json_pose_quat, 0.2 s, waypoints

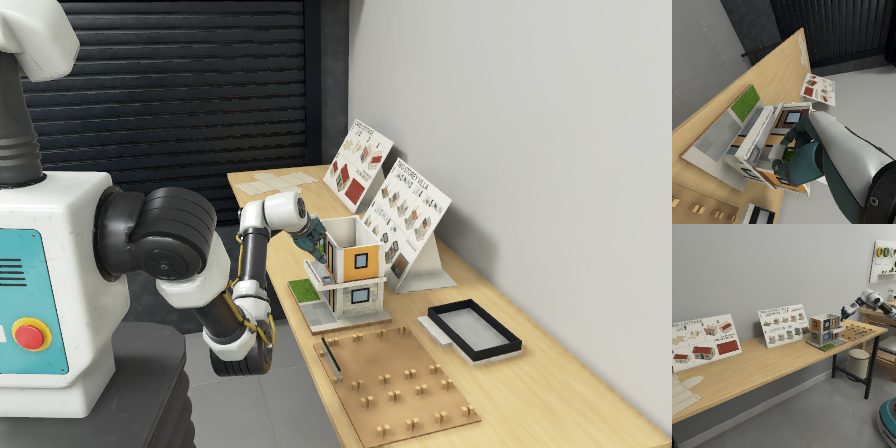R 559 -349 191, 18 -55 -82, 95 31 0, 11, tips 15 30 124, 16 67 125, 7 45 64, -10 41 58, -22 41 52. Base. Camera -678 -411 788, 92 2 -38, 2 -100 0
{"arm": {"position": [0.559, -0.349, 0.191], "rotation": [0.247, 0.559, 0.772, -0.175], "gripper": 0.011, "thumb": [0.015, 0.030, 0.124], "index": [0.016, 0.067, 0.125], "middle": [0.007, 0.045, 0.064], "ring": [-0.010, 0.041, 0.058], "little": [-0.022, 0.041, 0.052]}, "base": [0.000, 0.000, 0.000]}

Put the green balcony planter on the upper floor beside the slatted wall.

{"arm": {"position": [0.561, -0.349, 0.191], "rotation": [0.246, 0.559, 0.772, -0.176], "gripper": 0.000, "thumb": [0.015, 0.037, 0.123], "index": [0.016, 0.061, 0.123], "ring": [-0.011, 0.042, 0.057], "little": [-0.021, 0.041, 0.052]}}
